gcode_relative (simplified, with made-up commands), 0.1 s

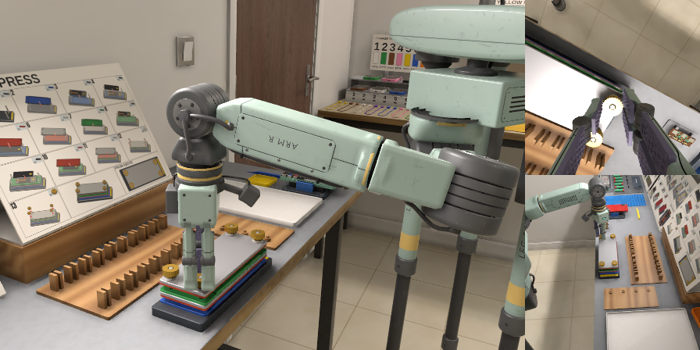R 729 -28 934, 0 0 -100, 54 84 0, 27. Base. Camera 1034 572 1306, -54 -78 -31, -83 56 3

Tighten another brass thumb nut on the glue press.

G91 G1 X0.0 Y0.0 Z0.0 A0.0 B0.0 C11.1 S38.9
